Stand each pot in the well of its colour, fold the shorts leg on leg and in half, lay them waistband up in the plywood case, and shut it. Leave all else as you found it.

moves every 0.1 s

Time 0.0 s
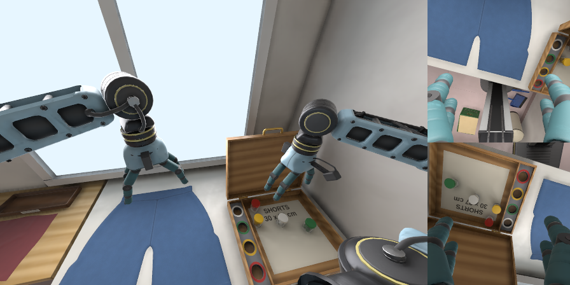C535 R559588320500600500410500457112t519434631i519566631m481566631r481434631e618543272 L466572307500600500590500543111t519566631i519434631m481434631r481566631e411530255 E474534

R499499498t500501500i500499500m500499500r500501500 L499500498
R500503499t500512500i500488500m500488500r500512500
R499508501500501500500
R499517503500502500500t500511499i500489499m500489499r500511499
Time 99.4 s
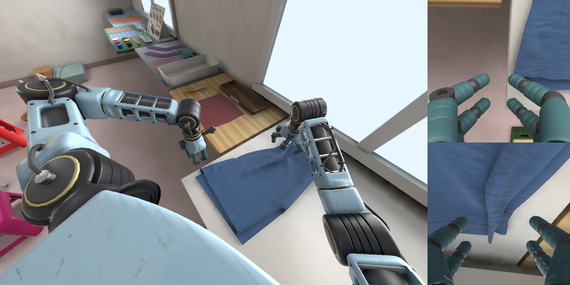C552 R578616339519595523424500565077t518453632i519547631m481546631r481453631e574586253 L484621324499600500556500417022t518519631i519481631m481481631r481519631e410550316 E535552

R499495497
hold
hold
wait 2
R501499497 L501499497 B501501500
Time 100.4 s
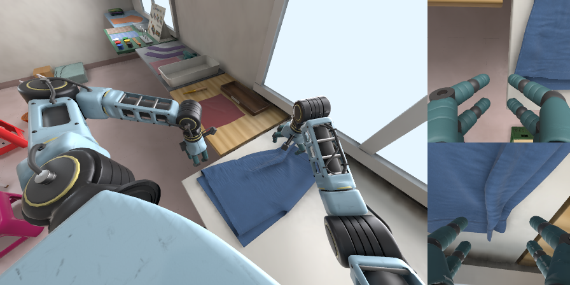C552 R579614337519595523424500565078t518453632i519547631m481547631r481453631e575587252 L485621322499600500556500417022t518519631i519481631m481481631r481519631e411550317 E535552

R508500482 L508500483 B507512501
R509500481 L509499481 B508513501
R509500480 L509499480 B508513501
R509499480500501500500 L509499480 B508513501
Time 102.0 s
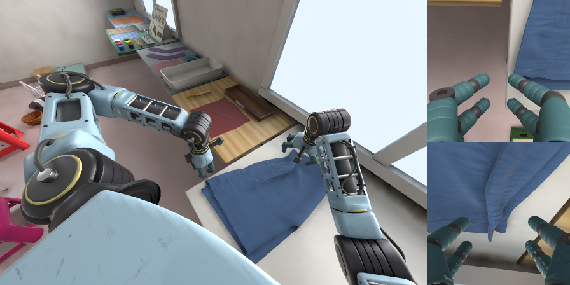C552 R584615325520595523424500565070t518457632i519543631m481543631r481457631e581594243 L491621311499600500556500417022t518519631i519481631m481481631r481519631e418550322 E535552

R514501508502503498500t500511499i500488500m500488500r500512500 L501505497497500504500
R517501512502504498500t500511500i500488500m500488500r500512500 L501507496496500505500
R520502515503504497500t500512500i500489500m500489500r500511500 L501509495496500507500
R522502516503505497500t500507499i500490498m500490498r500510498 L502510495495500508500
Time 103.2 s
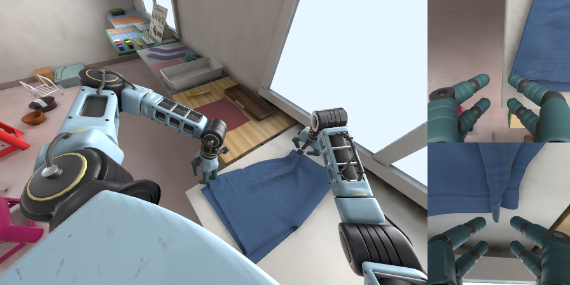C552 R600621338530592526433500574030t518476631i519523631m481523631r481477631e581587248 L491629308479597487555500417022t518519631i519481631m481481631r481519631e432551329 E535552

L501501498499500501500
Ri500501500r500499500
R500500499
hold
hold
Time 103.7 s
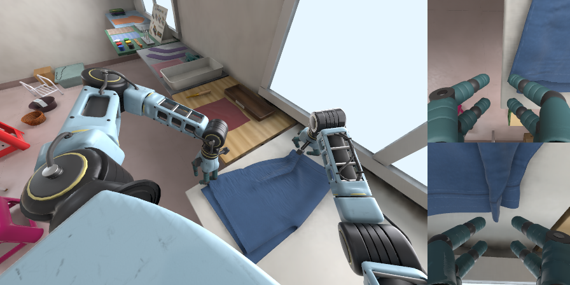C552 R601621338531591527434500575032t518476631i519524631m481524631r481476631e581587249 L491630308478597486555500417022t518519631i519481631m481481631r481519631e432551330 E535552

hold
R500501498 L499500498
R500502498
R501504498 L499501497
R501506498 L499502496
R501508498 L500503496
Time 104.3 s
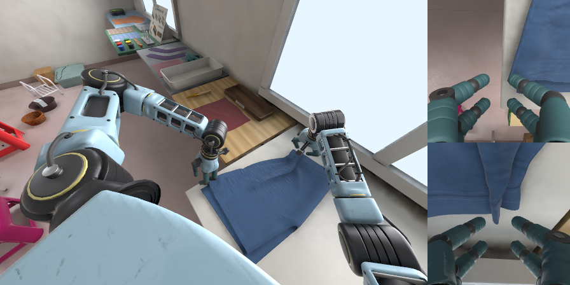C552 R601623338531591527434500575032t518476631i519524631m481524631r481476631e581588248 L491630308478597486555500417022t518519631i519481631m481481631r481519631e432552330 E535552

R501509498 L500504496
R501510498 L500505497
R501511498501500501500 L499506497
R500510497 L499506498
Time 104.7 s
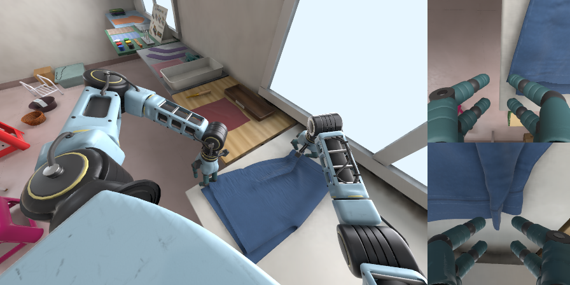C552 R601626338531591527434500575032t518476631i519524631m481524631r481476631e581589248 L491632307478597486555500417022t518519631i519481631m481481631r481519631e433552330 E535552

R500509498 L500505499
R500507498 L500504499
hold
R500503498
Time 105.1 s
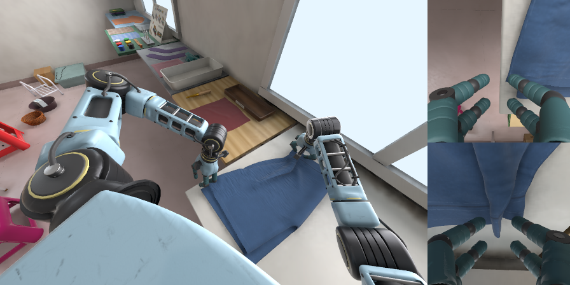C552 R601628338530591527434499575032t518476631i519524631m481524631r481476631e581590247 L491633307478597486555500417022t518519631i519481631m481481631r481519631e433553330 E535552

hold
hold
Lt500500499
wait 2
Rt500504500i500494500m500495500r500506500
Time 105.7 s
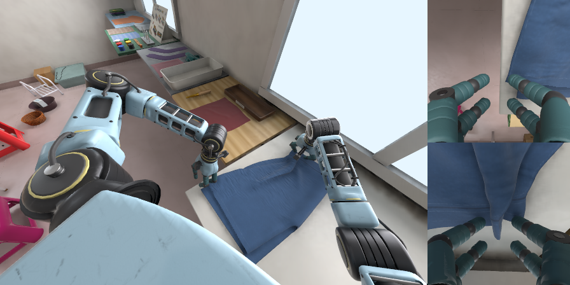C552 R601629338530591527434499575032t518476631i519524631m481524631r481476631e581590247 L491633307478597486555500417022t518519631i519481631m481481631r481519631e433553330 E535552

hold
Rt500504500r500506500 Lt500500501
Rt500504500i500494500m500495500r500506500
Rt500504500i500495500m500495500r500506500
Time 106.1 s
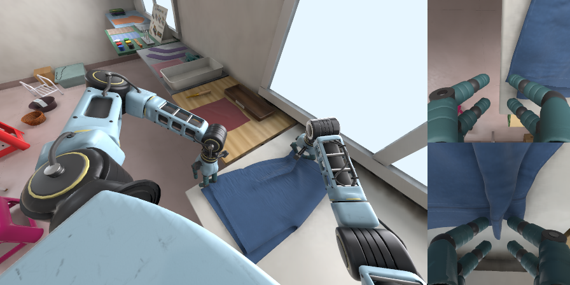C552 R601629338530591527434499575021t518481631i519518631m481519631r481483631e581590247 L491633307478597486555500417022t518519631i519481631m481481631r481519631e433553330 E535552

Rt500504500i500494500r500506500
Rt500504500i500494500m500495500r500506500
Rt500504500i500494500m500495500r500506500
Rt500504500i500494500r500506500
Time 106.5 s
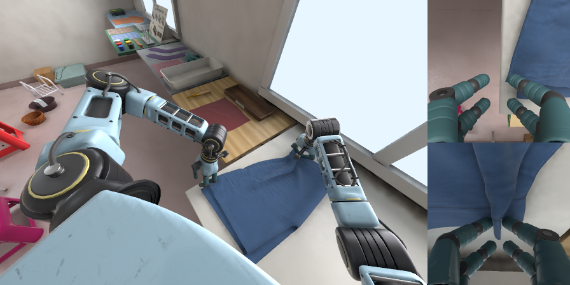C552 R601629338530591527434499575009t518486631i519511631m481513631r481490631e581590247 L491633307478597486555500417022t518519631i519481631m481481631r481519631e433553330 E535552

Rt500504500i500494500m500495500r500506500 Lt500500499
Rt500504500i500494500m500495500r500506500
Rt500505500i500494500m500495500r500506500
Rt500505500i500493499m500495500
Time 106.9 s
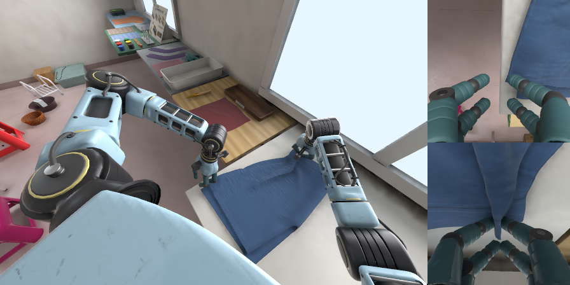C552 R601629338530591527434499575001t518489632i519507632m481509631r481495632e581590247 L491633307478597486555500417022t518519630i519481631m481481631r481519631e433553330 E535552

Rt500507500m500494500r500505499 Lt500500501
Rt500502499i500496498m500493499
Rm500492498
Rt500513494i500481491m500484492r500517491
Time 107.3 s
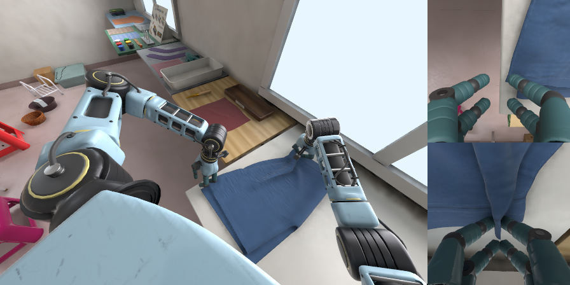C552 R601629338530591527434499575000t518490632i519506633m481506632r481496633e581590247 L491633307478597486555500417022t518519631i519481631m481481631r481519631e433553330 E535552

Rt500522489i500469481m500472482r500530481
Rt500529483i500461471m500464472r500538470
Rt500528484m500465473
Rr500537471 Lt500500499
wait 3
R500495499 L500500499t500500501
R500492499
R500489499 L500501499
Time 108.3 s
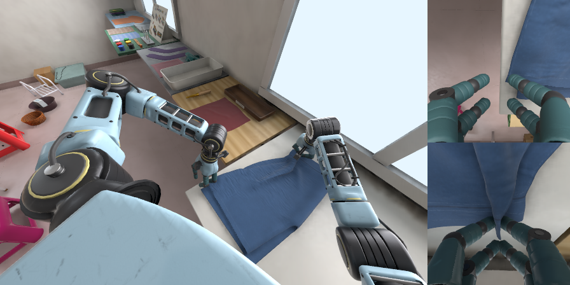C552 R601628338530591527434499575000t518490632i519506633m481506632r481496633e581590247 L491633307478597486555500417022t518519631i519481631m481481631r481519631e433553330 E535552

R500488499
R500487500 L499501497
R500487500 L498501495
R500487500 L498501494
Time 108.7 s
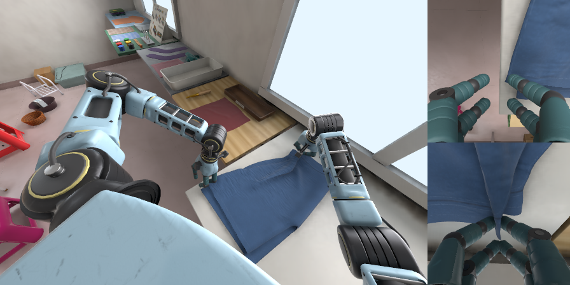C552 R601624338530591527434499575000t518490632i519506633m481506632r481496633e581589248 L491633306479597486555500417021t518518631i519481631m481481631r481519631e433553330 E535552

R500488499500501499500 L497501493
R500487499 L497501493
R499488499 L497501493t501502500
R499490500 L497500493
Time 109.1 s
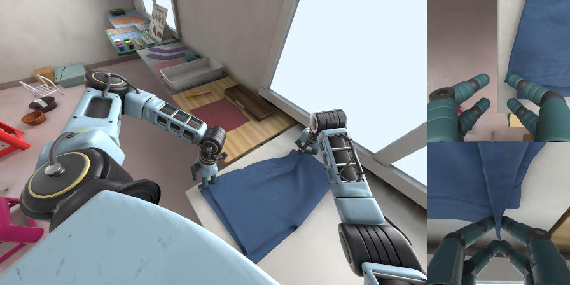C552 R601621338531591527434500575000t518490632i519506633m481506632r481496633e582588248 L490634305479597486555500417020t519518631i519481631m481481631r481519631e432553330 E535552

R499493500 L497500493
R499495501 L497500493t500503501
L497500493
R499497500 L497500492
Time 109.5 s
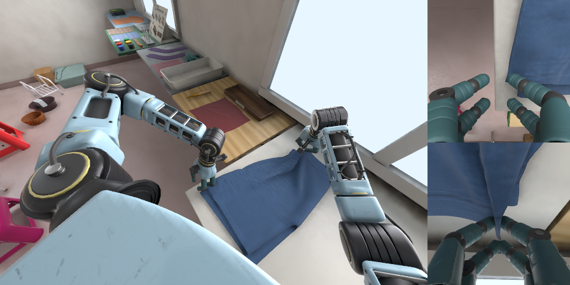C552 R601619339531591527434500575000t518490632i519506633m481506632r481496633e581587249 L489633303479597486555500417022t519519631i519481631m481481631r481519631e432553329 E535552

R498497500 L497501492
R498497501 L497501492
R498497501 L497501493t499502501
R499497501 L496501493
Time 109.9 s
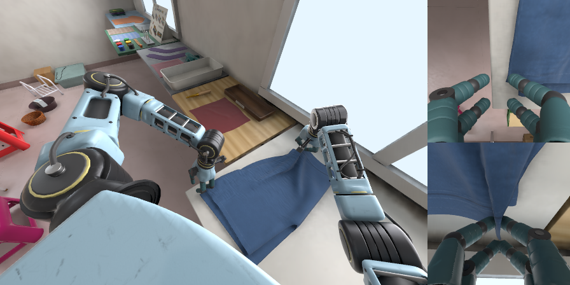C552 R600619339531591527434500575000t518490632i519506633m481506632r481496633e581586250 L488634301479597486555500417022t519519631i519481631m481481631r481519631e431554329 E535552

R499497501 L496501493
hold
hold
hold
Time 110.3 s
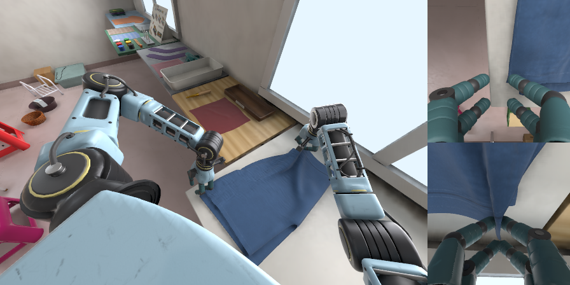C552 R600618340531591527434500575000t518490632i519506633m481506632r481496633e581586250 L487634300479597486555500417022t518519631i519481631m481481631r481519631e431554329 E535552

hold
R498503500500499500500
R496507502
R495510503
R495511504
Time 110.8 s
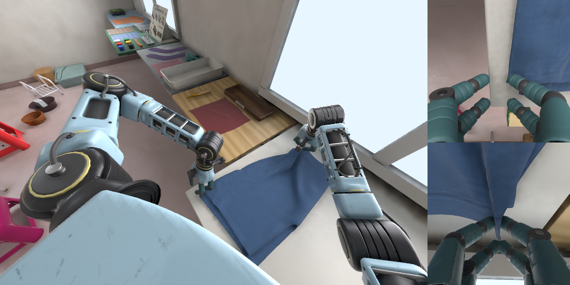C552 R599620340531591527434500575000t518490632i519506633m481506632r481496633e580586251 L487634300479597486555500417022t518519631i519481631m481481631r481519631e431554329 E535552

R494512503
R494512504
R495512503500500501500
R497512502
